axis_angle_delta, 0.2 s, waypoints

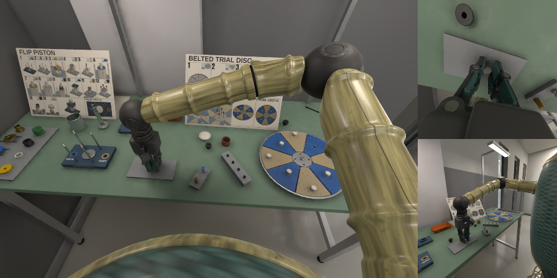R 465 334 31, 0 -1 -100, 22 -98 1, 18. Base. Head 17 47. Camera 127 23 603, 66 20 -73, 29 -96 0

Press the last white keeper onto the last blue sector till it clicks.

position: 0.0 0.0 0.0; gripper: 0.0
base: 0.0 0.0 0.0
head: -0.1 0.0
